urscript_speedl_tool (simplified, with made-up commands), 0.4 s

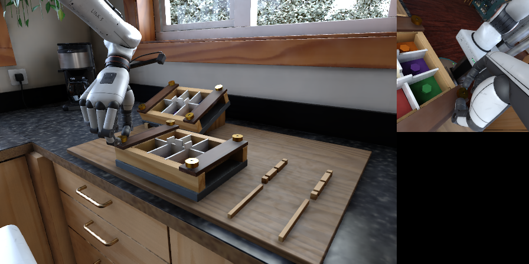R -212 247 648, -1 100 1, -16 1 -99, 15, tips 24 41 155, 25 92 156, 9 62 105, -14 57 93, -30 55 85. Base. Camera 334, -1 33 94, 100 3 0

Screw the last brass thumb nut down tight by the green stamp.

speedl(in_tool([0.005, 0.005, 0.000, 0.01, -0.01, -1.98]), a=5)
rq_move(228)
set_thumb([0.000, 0.000, 0.000])
set_index([0.000, 0.000, 0.000])
set_middle([0.000, 0.000, 0.000])
set_ring([0.000, 0.000, 0.000])
set_little([0.000, 0.000, 0.000])
set_base([0.000, 0.000, 0.000])
